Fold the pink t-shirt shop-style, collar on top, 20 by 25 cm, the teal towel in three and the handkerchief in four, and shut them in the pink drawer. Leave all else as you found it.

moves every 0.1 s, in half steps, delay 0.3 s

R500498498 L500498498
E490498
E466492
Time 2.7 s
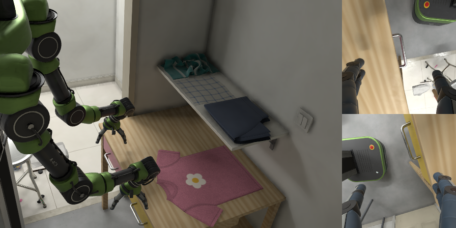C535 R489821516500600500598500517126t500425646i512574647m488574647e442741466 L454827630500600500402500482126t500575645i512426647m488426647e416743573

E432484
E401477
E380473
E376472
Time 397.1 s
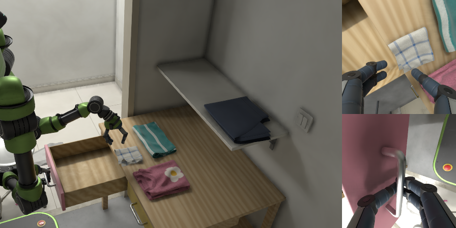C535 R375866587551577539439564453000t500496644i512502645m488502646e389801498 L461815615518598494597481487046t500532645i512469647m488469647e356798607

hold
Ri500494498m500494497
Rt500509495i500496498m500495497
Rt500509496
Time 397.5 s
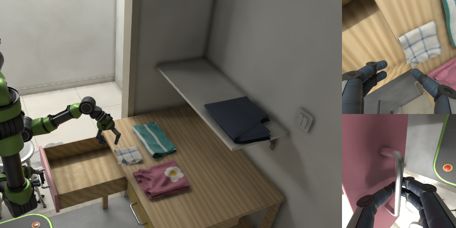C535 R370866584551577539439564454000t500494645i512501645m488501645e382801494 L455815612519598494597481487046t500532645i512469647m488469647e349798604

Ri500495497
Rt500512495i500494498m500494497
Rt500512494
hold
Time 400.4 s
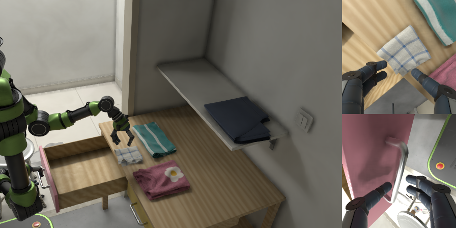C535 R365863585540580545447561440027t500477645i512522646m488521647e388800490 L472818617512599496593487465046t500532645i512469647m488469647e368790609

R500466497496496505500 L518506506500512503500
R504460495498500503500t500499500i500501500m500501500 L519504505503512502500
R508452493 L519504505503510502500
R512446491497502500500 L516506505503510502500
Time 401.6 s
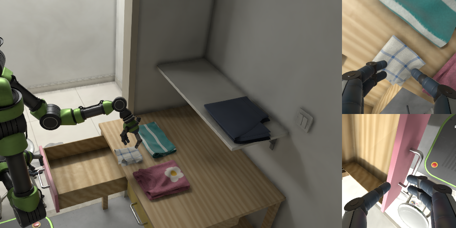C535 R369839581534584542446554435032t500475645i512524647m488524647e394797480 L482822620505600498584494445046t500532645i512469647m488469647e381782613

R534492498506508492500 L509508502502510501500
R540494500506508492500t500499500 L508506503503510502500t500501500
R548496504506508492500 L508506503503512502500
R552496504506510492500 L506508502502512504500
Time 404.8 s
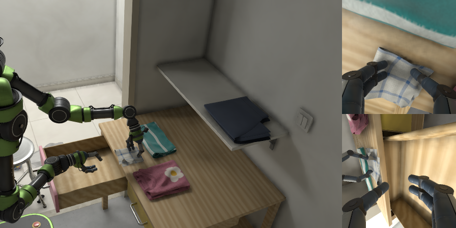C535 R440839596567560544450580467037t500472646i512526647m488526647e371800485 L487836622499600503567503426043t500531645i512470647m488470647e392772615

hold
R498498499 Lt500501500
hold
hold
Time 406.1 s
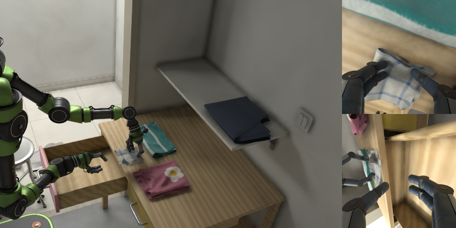C535 R446842599569557545452582470037t500472646i512526647m488526647e372800490 L487837622499600503567502426043t500531645i512470647m488470647e391772615

L483502492
L482502491
L480502490
L479502489
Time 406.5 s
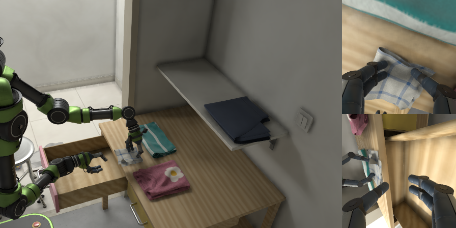C535 R446842599569557545452582470037t500472646i512526647m488526647e372800490 L486837621500600503568502426044t500532646i512470647m488470647e390774614

L476502489
L476502489t500499500
L476502489
L477502487
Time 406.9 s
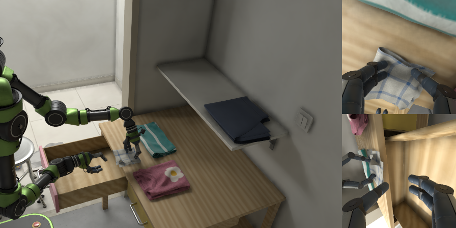C535 R446842599569557545452582470037t500472646i512526647m488526647e372800490 L483837620500600502568502426044t500532646i512470647m488470647e387777613

L479502489t500500499
hold
hold
hold
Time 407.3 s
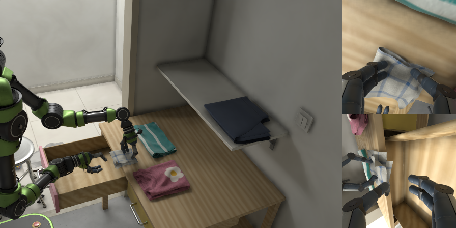C535 R446842599569557545452582470037t500472646i512526647m488526647e372800490 L479837618500600502568502426044t500531646i512470647m488470647e383780612

hold
Lt500500501
R500498500
R506498505
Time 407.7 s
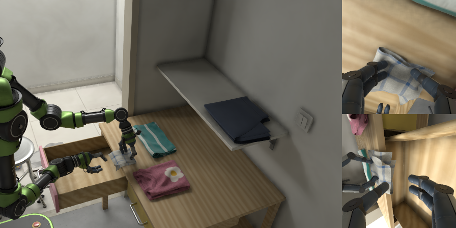C535 R446842599569557545452582470037t500472646i512526647m488526647e372800490 L478837617499600503568502426043t500531645i512470647m488470647e381782612

R514498511
R522498514
R525498517498502499500
R525500517 Lt500501500
R527498518501502498500
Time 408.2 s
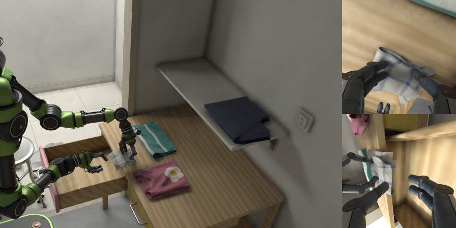C535 R447841599569557545452582470037t500472646i512526647m488526647e372801491 L478837617499600503568502426043t500531645i512470647m488470647e381782612

R527498518
R527496518501502498500
R525496517
R523496515
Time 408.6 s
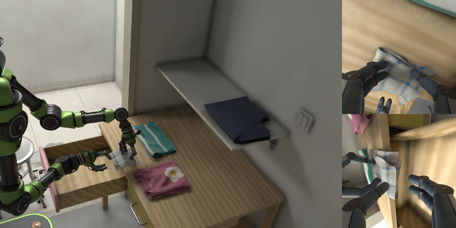C535 R452841603570557544452582470037t500472646i512526647m488526647e373801496 L478837617499600502568502426043t500531645i512470647m488470647e381782612

R523494515501502498500
R522494514
R520494513 Lt500501501
R519494512501502498500
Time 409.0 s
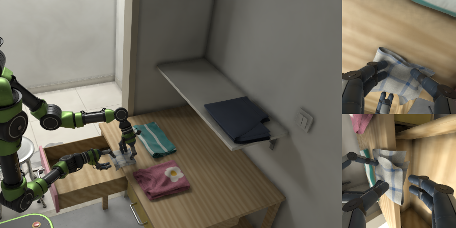C535 R457841606570556543452583471037t500472646i512526647m488526647e375801500 L478837617499600502568502426044t500531645i512470647m488470647e381782612

R516494509
R514492508t500501500
R511490506501500498500
R508488503t500502500i500498500m500498500 Lt500501500
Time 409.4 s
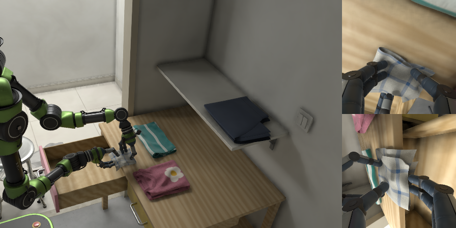C535 R461840608571555543452583472037t500472646i512526647m488526647e377801504 L478837617499600502568502426044t500531646i512470647m488470647e381782612

R505484504t500503499i500497499m500496499
R505482504t500503500i500497500m500497500
R503486502t500503499m500497499
R503490500t500507498i500495499m500494499
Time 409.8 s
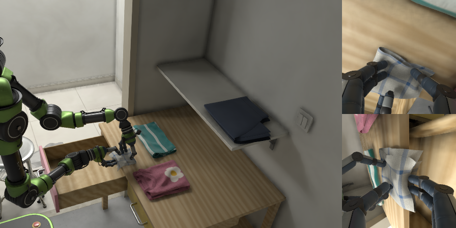C535 R463839610572554543453584473036t500473646i512526647m488526647e378801506 L478837617500600502568502426043t500531646i512470647m488470647e381782612

R500492500t500501500i500498500m500499500
R500492500t500506499i500493499m500495499
Rt500499501i500498500m500499500
Rt500502500i500496499m500497500
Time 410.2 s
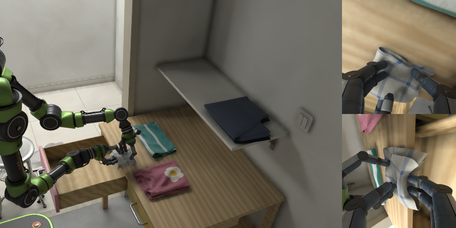C535 R464836610572554543453584473029t500478644i512524647m488522646e378801506 L478837617499600502568502426044t500531646i512470647m488470647e381782612

Rt500508497i500490497m500493498
Rt500502501i500494500m500497501
Rt500498501i500498500m500500501
Rt500503500i500494499m500496499
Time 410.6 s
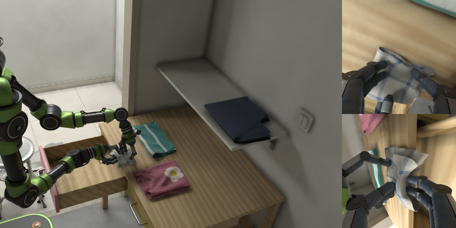C535 R464836610572555543453584473025t500480645i512524647m488519646e378801506 L478837617499600502568502426044t500531646i512470647m488470647e381782612

R502498501t500512495i500487496m500489496 Lt500501500
Rt500514495i500486496m500489496
Rt500497502i500498500m500501501
Rt500498502i500500501m500501501
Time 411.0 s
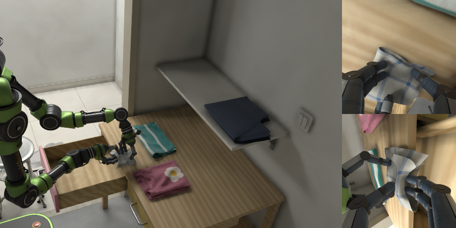C535 R464836610572555543453584473020t500483645i512522647m488517646e378801506 L478837617499600502568502426044t500531646i512470647m488470647e381782612

Rt500500501i500500501m500499501
Rt500501500i500499500m500498500
Rt500501500
R497500498t500499501
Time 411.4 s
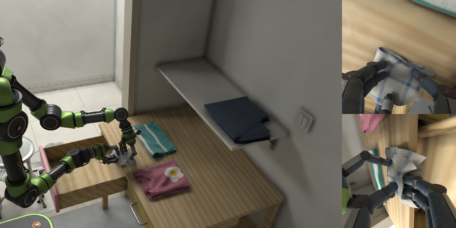C535 R464835610572554543453584473008t500489643i512515645m488511645e378801506 L478837617499600502567502426044t500531645i512470647m488470647e381782612

Rt500502500i500498500m500498500
R497500498t500505498i500496499m500496499
R498502499t500510496i500492498m500492498
R498502499t500510495i500492497m500492497
R497502498t500510495i500492497m500491496
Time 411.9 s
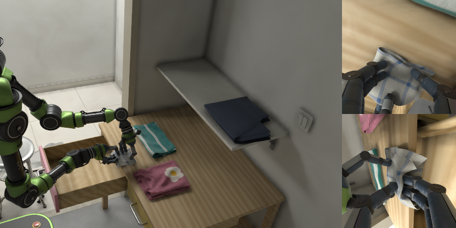C535 R464836610572554543453584473004t500490644i512514645m488509645e378801506 L478837617499600502567502426044t500531645i512470647m488470647e381782612

Rt500509496
Rt500514493i500489496m500487494
R497500500t500516492i500488495m500486494
Rt500516491m500485493 Lm500499500
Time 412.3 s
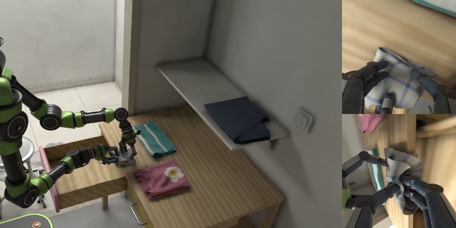C535 R464836610572554543453584473000t500495642i512509644m488507645e378801506 L478837617499600502568502426044t500531645i512470647m488470647e381782612

R498500499i500488495
R498500499m500484493
hold
hold
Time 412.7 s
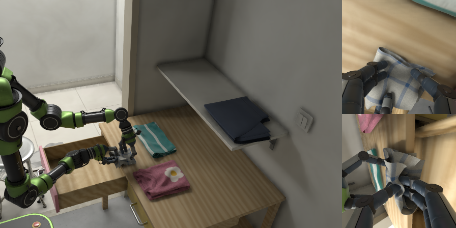C535 R464836610572554543453584473000t500495642i512508644m488507645e378801506 L478837617499600502568502426044t500531645i512470647m488470647e381782612

Rt500516491
R498498499
Lt500501501
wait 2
L496494499501500496500
L496486499502500491500
L497476500503498490500t500501500
L497472500503498490500t500500499
L500470500503496490500t500499499
